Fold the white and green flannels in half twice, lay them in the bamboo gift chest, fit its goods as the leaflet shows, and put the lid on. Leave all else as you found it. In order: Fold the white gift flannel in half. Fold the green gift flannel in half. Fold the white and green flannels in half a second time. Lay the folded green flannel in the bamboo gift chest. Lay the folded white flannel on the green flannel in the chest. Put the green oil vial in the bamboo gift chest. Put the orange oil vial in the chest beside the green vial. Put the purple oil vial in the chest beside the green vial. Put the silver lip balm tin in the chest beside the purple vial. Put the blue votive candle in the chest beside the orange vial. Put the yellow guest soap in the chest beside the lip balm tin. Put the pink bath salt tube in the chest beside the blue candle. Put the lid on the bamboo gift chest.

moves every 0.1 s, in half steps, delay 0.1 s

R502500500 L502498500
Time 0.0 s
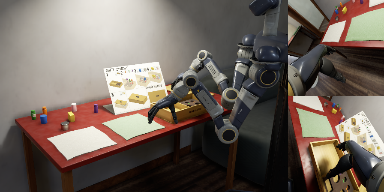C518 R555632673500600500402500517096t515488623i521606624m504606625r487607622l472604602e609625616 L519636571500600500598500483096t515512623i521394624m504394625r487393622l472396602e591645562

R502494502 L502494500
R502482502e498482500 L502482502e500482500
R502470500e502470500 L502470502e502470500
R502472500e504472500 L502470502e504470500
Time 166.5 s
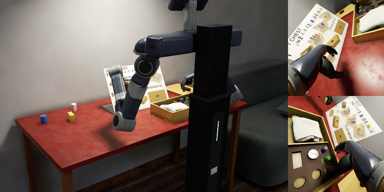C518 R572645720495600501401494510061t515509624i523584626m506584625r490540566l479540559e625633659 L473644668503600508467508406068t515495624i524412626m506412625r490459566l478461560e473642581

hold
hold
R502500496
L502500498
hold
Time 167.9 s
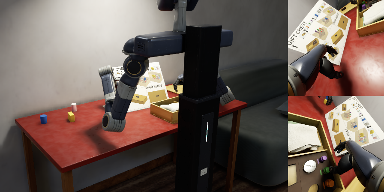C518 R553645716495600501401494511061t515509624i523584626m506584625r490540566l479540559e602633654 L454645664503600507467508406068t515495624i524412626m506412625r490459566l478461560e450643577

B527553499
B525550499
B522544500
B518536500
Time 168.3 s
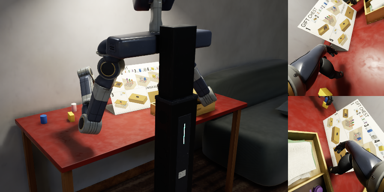C518 R528645710495600501401495511061t515509624i523584626m506584625r490540566l479540559e578633649 L428645659503600507466508406068t515495624i524412626m506412625r490459566l478461560e426642572

B513525499
B507514499
hold
hold
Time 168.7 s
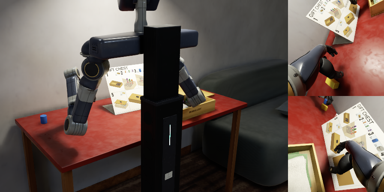C518 R517644708495600501401495511061t515509624i523584626m506584625r490540566l479540559e570633647 L418645657503600508466508406068t515495624i524412626m506412625r490459566l478461560e418643571

hold
hold
hold
hold
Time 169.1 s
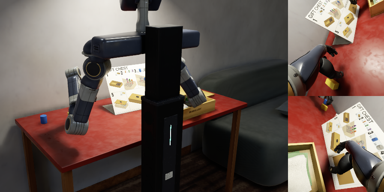C518 R518645708494600501401494511061t515509624i523584626m506584625r490540566l479540559e570633647 L419645657503600507466508406068t515495624i524412626m506412625r490459566l478461560e418643571

hold
hold
R472494483500502500500t500498500i500502500m500502500 L467500493500494500500t500501500i500499500m500499500
R441490468500506500500 L432504486500486500500
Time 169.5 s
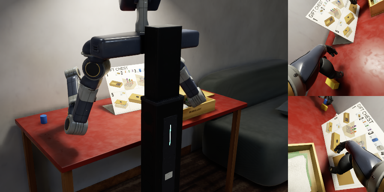C518 R517645708495600501401495511061t515509624i523584626m506584625r490540566l479540559e569634647 L418645657503600507467508406068t515495624i524412626m506412625r490459566l478461560e417642571

R420488458500506500500m500502500 L410506481500482500500
R411486454500508500500 L398506480500478500500
R409484453500508500500e473514509 L396504480500478500500
R411484450500508502500e475510514 L398504480498478500500
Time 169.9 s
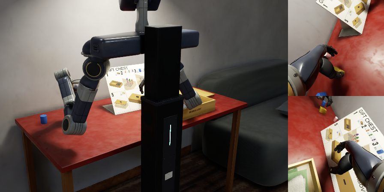C518 R499642699495600501402495517064t515507624i523586626m506586625r490540566l479540559e562638648 L397646654502600508481508402070t515495624i524411626m506411625r490459566l478461560e414641568

R411486450500508502500 L396506482498478502500
R409486453500508500500 L396506482500478502500
R409486453500508500500 L396504480500478502500
R411486452500508502500 L398504480500478502500e463476494
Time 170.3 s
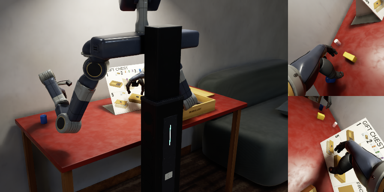C518 R479639689495600501403495523064t515507624i523586626m506587625r490540566l479540559e555639656 L374648650501600507498507400070t515495624i524411626m506411625r490459566l478461560e407638568

R411484452500508502500 L402504481498480500500
R411484452500508502500 L412506484498482500500
R409486455500508502500 L437516488500486502500
R407490457500508502500 L463524492500490502500
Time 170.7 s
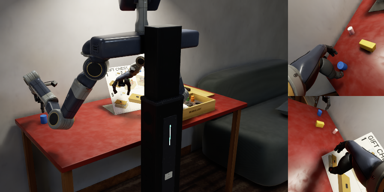C518 R458636678495600501404495529064t515507624i523586626m506587625r490540566l479540559e542636671 L353649646500600506512506401070t515495624i524411626m506411625r490459566l478461560e400633567

R404494467500508502500e414470563 L483518496
R404498483500508502500e413468553
R404508505500508502500e421470536
R406516521500510502500e432472525
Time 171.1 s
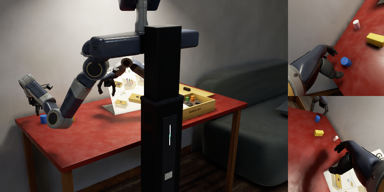C518 R439635673495600502406495534064t515507624i523586626m506587625r490540566l479540559e528631681 L349653646499600506515506401070t515495624i524411626m506411625r490459566l478461560e401633567

R409520533500508502500
R410522541500508502500
R412524545500508502500
R414524546500508502500
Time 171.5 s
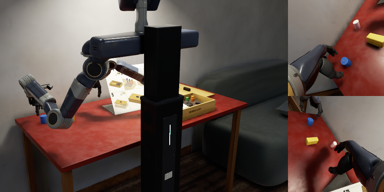C518 R415640681495600502409495541064t515507624i523586626m506587625r490540566l479540559e509623686 L349653646499600506515506401070t515495624i524411626m506411625r490459566l478461560e401633567

R414524546500508502500
R414524545502508502500e438462502
R418524542502508502500
R425522539500508502500
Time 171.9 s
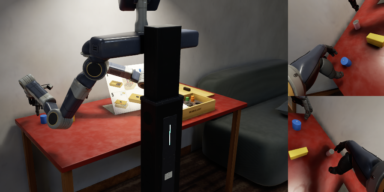C518 R398644689495600503411495545064t515507624i523586626m506587625r490540566l479540559e499617686 L349653646499600506515506401070t515495624i524411626m506411625r490459566l478461560e401633567

R449528531500506502500
R474532521
R493522511
hold
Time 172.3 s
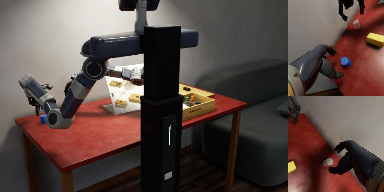C518 R384651696495600503413494549064t515507624i523586626m506587625r490540566l479540559e489613683 L349653646499600506515506401070t515495624i524411626m506411625r490459566l478461560e401633567

hold
hold
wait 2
R504500502
R504500504 L504496502
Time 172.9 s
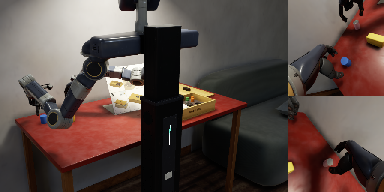C518 R385651696495600503413494549064t515507624i523586626m506587625r490540566l479540559e489613683 L349653646499600506515506401070t515495624i524411626m506411625r490459566l478461560e401633567

hold
hold
hold
L517498508
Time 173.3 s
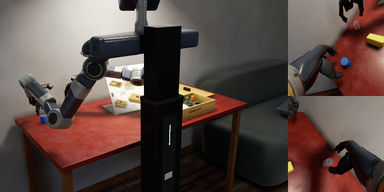C518 R385652696495600503413494549064t515507624i523586626m506587625r490540566l479540559e489613683 L349652646499600506515506401070t515495624i524411626m506411625r490459566l478461560e401633567

L528498517
L521498514
hold
hold
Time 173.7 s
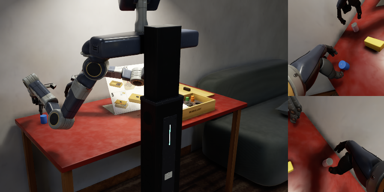C518 R385652696495600503413494549064t515507624i523586626m506587625r490540566l479540559e489613683 L353652648499600506515506401070t515495624i524411626m506411625r490459566l478461560e402634568

hold
R506510495t500505500i500496500m500495500 L502510500t500495500i500504500m500505500
R510522495 L502524500
R510530497t500505500m500495500 L502530500t500495500i500504500m500505500
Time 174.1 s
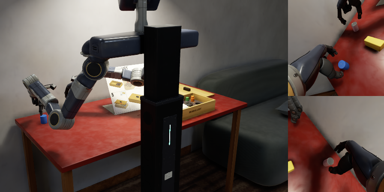C518 R385654696495600503413494549058t515510624i523583626m506583625r490540566l479540559e490615683 L353655648499600506515506401063t515492624i524414626m506414625r490459566l478461560e403635568

R506530497t500504500i500496500m500495500 L502530500t500496500i500504500m500505500
R504528498t500504500i500496500m500495500 L504526500t500496500i500505500m500505500
R504520498t500504500i500496500m500495500 L502520498t500496500i500505500m500505500
R504512498t500504500i500495500m500495500 L502512498t500496500i500505500m500505500
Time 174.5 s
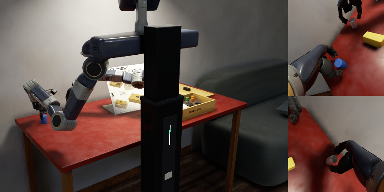C518 R386660695495600503413494549048t515515624i523579626m506577625r490540566l479540559e491617681 L352661648499600506515506401053t515488624i524419626m506420625r490459566l478461560e406636568

R502506500t500504500i500495500m500495500 L502506500t500496500i500505500m500505500
R502502500t500504500i500494500m500495500 Lt500496500i500505500m500505500
Rt500504500i500494500m500495500 Lt500496500i500505500m500505500
Rt500504500i500494500m500495500 Lt500496500i500505500m500505500
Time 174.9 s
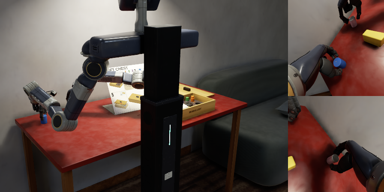C518 R386662695495600503413494549039t515519624i523573626m506572625r490540566l479540559e491617681 L352662648499600506515506401044t515484624i524424626m506425625r490459566l478461560e406637568

Rt500504500i500494500m500495500 Lt500496500i500505500m500505500
Rt500504500i500494500m500495500 Lt500496500i500505500m500505500
Rt500505500i500494500m500495500 Lt500496500i500506500m500505500
Rt499505500i500494500m500495500 Lt500495500i500506500m500505500
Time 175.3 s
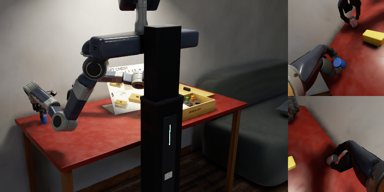C518 R386662695495600503413494549028t516523625i523566626m506566625r490540566l479540559e491617681 L352662648499600506515506401033t515479624i524430626m506432625r490459566l478461560e406637568

Rt500501499i500498499m500499499 Lt500500499i500501500m500505500
Rt500506499i500497499m500498499 Lt500497499i500502499m500500499
Rt501511497i499496498m500496498r500500497l500500498 Lt501492499i499504499m500501499r500500498l501499499
Rt501514497i499494498m500495498 Lt501487498i499505498m500502498r500500497l501500497
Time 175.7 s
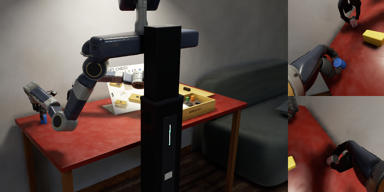C518 R386662695495600503413494549026t515524624i524564626m506565625r490540566l479540559e491617681 L352662648499600506515506401031t515479624i524432625m506434625r490459566l478461560e406637568

Rt501512497r500500497l501500497 Lt501490499i499505499m500503499
R502496500t501512497i499493498m500494498r500500497 L504496500m500504499r500500497l501500497
R502490500l501501498 L504492500i500506499r500500497l501500497
R504482500r500500497l500500498 L502484500
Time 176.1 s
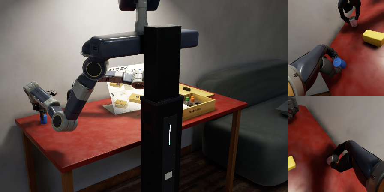C518 R386661695495600503413494549025t516525624i523564625m506565625r490540561l479540556e491617681 L353662648499600506515506401030t515478625i524432626m506434625r490459562l479461556e406637568

R504472500 L502472500r500500497l500500498
R502452500r500501497l500500498e493480515 L504450500t501490498l500500498
R506434497e494474519 L506430495r500499497l500500498
R523422492500496500500 L514420481r500499497l500499498
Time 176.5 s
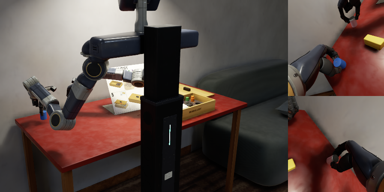C518 R386651695495600503413494549025t516525624i523564625m506565625r490541558l479540553e490614684 L353652648499600506515506401029t515478625i524433625m506434625r490459559l479461553e402634568

R545422486500492500500r500501498l500501498 L526420461m500504499
R570446479500484500500 L544442439t501489498i499506499r500499498e511506471
R590474471500478498500 L555466422t501488497i499507498m500505498l500499499
R599488466498476498500r500501499l500501499 L558480418r500499499
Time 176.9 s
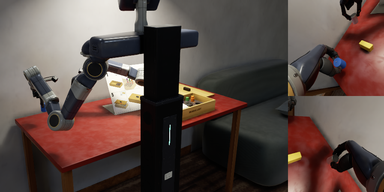C518 R397640692494600503409493541024t516525624i523564625m506565625r490542557l478541551e497615688 L359640638499600506515506401029t515477624i524432626m506434625r490458557l479460552e403634565

R599492466498476500500e581534504 L553486425r499499499l500499499
R599494468500476498500 L542490440l500499500
R599494468500476498500 L532494455
R599494466498476498500 L520496474
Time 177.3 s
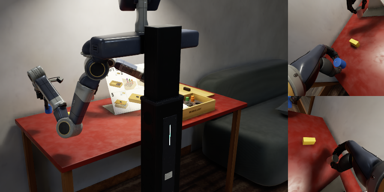C518 R419638685494600502403493524024t516525624i523564625m506565625r490542556l478542551e515623688 L370637623498600506516506401029t515478624i524433625m506434625r490457556l478459551e413640559

R599494466498476498500
R600494474500474498500e576524473
R601494484500474498500e578520470
R602496498498474498500e577518464
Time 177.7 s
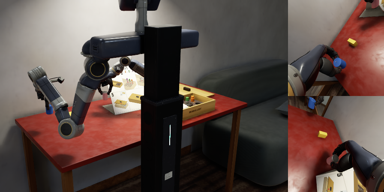C518 R444636678493600501400493504024t516525624i523564625m506564625r490542556l478542551e536631680 L371637621499600506515506401029t515478624i524433625m506434625r489457556l478458551e415641559

R602498512498474498500e573514463
R597498531498474498500e565506468
R592500541500476498500e556498475
R587500544500478500500
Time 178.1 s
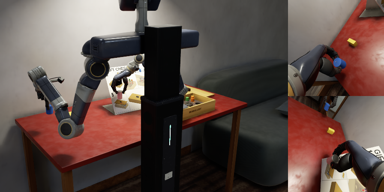C518 R465636684494600500401494485024t516525624i523564625m506564625r490542556l478542551e551633672 L371636621499600506515506401029t515478624i524433625m506434625r489457556l478458551e415640559

R578500543498478500500
R564500536498482498500
R549500525500488498500
R527500513
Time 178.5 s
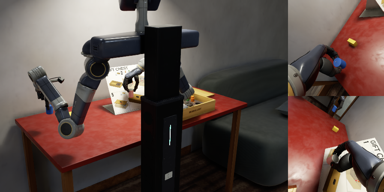C518 R479636692494600498404494472024t516525624i523564625m506564625r490542556l478542551e557632670 L371637621499600506515506401029t515478624i524433625m506434625r489457556l478458551e415641559

R508498503500498500500
hold
hold
hold
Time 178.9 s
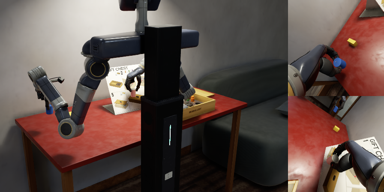C518 R480636693494600498404494471024t516525624i523564625m506564625r490542556l478542551e558631670 L371637621499600506515506401029t515478624i524433625m506434625r489457556l478458551e415641559

hold
hold
R500500498 L500500496
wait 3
B499498499
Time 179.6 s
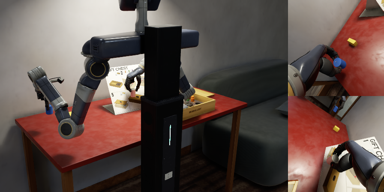C518 R480636693494600498404494471024t516525624i523564625m506564625r490542556l478542551e558631670 L371637621499600506515506401029t515478624i524433625m506434625r489457556l478458551e415641559

B497491495
B494481490
B491471485
B488462481
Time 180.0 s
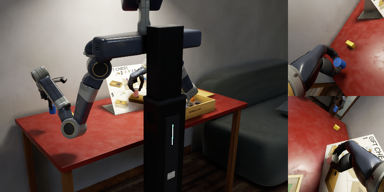C518 R490636695494600499404494474024t516525624i523564625m506564625r490542556l478542551e568631671 L379637627500600506513506401029t515478624i524433625m506434625r489457556l478458551e422641564

B485454477
B483448473
B481443470
B480440469
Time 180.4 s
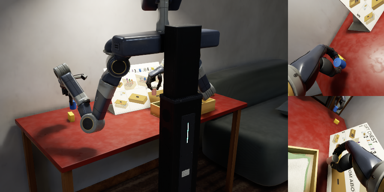C518 R522636704494600499402494482024t516525624i523564625m506564625r490542556l478542551e597631672 L406637644500600506504506400029t515478624i524433625m506434625r489457556l478458551e443641578

B479438468
Lt502488498i498507499 B479438467
B480440468
B481443470
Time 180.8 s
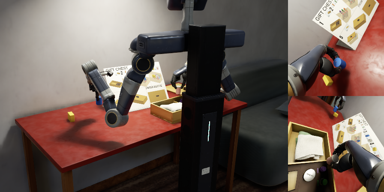C518 R562636710493600500401493492024t516525624i523564625m506564625r490542556l478542551e633631671 L440637662500600506494506400029t516478624i524433626m506434625r489457556l478458551e470641592

B482447473
B484453476
B487461479
B490469483
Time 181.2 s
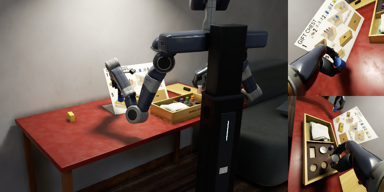C518 R593636712493600500400493500024t516525624i523564625m506564625r490542556l478542551e660631667 L468636674500600506487506401029t516478624i523433626m506434625r489457556l478458551e492641602

R494498497500500498500 B493478489
B497488494
hold
hold
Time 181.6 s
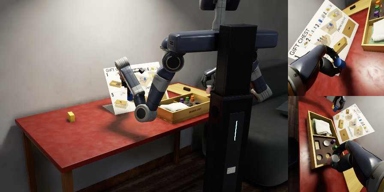C518 R601636712494600500400494502024t516525624i523564625m506564625r490542556l478542551e668631666 L476636677500600506484506401029t516478624i523433626m506434625r489457556l478458551e498641604

hold
hold
hold
R504500500
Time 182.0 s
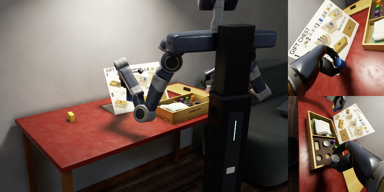C518 R600636712494600500400494502024t516525624i523564625m506564625r490542556l478542551e668631666 L475637677501600506484506401029t516478624i523433626m506434625r489457556l478458551e498641604

hold
Lt500488498m500504499
hold
hold
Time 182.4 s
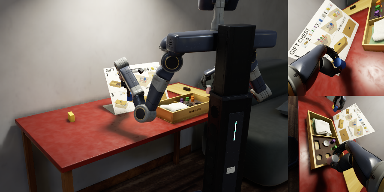C518 R601636712494600500400494502024t516525624i523564625m506564625r490542556l478542551e668631666 L475637677501600506484506401029t515478624i523433626m506434625r489457556l478458551e498641604

R509498529 L520472504
R516498563 L539444512500498500500
R520500584 L552428517
R523500594 L560422520500498500500e438462528
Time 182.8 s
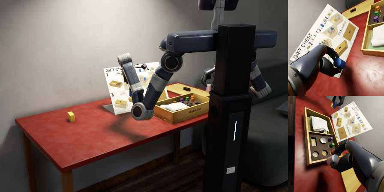C518 R604636724494600500400494502024t516525624i523564625m506564625r490542556l478542551e669627674 L482627679501600506485506401029t515478625i523433626m506434625r489457556l478458551e492637608

R523498592 L573428523e428450521
R520496584 L581442524500498500500e428442519
R517496569 L589462528500496498500e443446530
R513498551 L595480531e456450540
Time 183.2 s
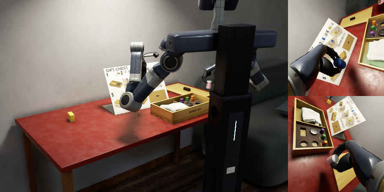C518 R608636741494600499400494502024t516525624i523564625m506564625r490542556l478542551e669620683 L497615684500600505487505401029t515477625i523433626m506434625r489457556l478458551e480628612

R506498525 L599490531502498498500e475462557
R503498506 L599496531502496500500e497472575
L599498531e512476585
L599498531500498498500e521476588
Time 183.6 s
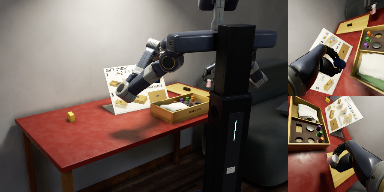C518 R609636747494600500400494502024t516525624i523564625m506564625r490542556l478542551e669617687 L522613693500600505489505401029t515477625i523433626m506434625r489457556l478458551e475617630

L600500533500498498500e531474591
L598500533502498500500e541474590
L597498531502496500500e548474586
L597498531e558474581
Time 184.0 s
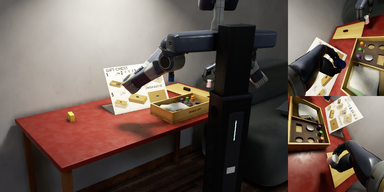C518 R609636747494600500400494502024t516525624i523564625m506564625r490542556l478542551e669617687 L544613700500600505492505400029t515477625i523433626m506434625r489457556l478458551e484611650

L598502533e563476572
L597508531500498498500e566480562
L593524529502496498500e565490546
L585542526
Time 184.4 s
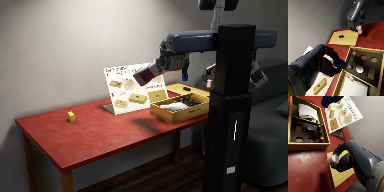C518 R609636747494600500400494502024t516525624i523564625m506564625r490542556l478542551e669617687 L566616708500600505494505400029t515477625i523433626m506434625r489457556l478458551e499607664

L573560523502498500500
L562574520500498498500
L554582517500498498500
L546584514
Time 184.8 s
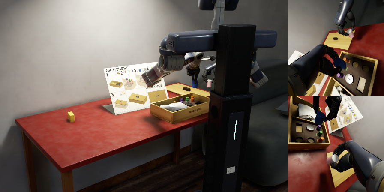C518 R609636747494600500400494502024t516525624i523564625m506564625r490542556l478542551e669617687 L581631713500600505495505400029t515477625i523433626m506434625r489457556l478458551e509612666

L531582507502498498500
L516576502
L504564500
L500550498
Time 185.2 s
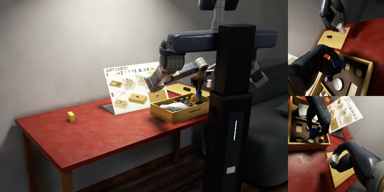C518 R609636747494600500400494502024t516525624i523564625m506564625r490542556l478542551e669617687 L586648715501600505496505400029t515477625i523433626m506434625r489457556l478458551e512619662

L498528498
L498508498
hold
hold
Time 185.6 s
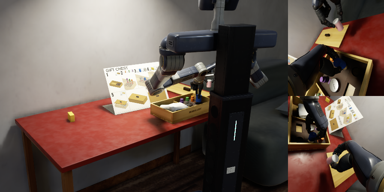C518 R609636747494600500400494502024t516525624i523564625m506564625r490542556l478542551e669617687 L586652715501600505496505400029t515477625i523433626m506434625r489457556l478458551e512621660

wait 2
R498498496 L498498496
Rt502512498m499493498
L498498498
hold
L498498498
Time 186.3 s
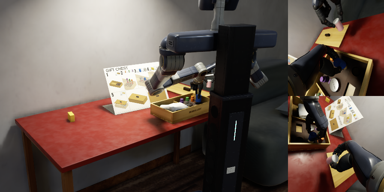C518 R609636746494600500400494502024t517525625i523564625m506564625r490542556l478542551e669617687 L586652715501600505496505400029t515477625i523433626m506434625r489457556l478458551e512621660

hold
Rt499513497i500494499m500495498 L498504498
L498508496
L498512496
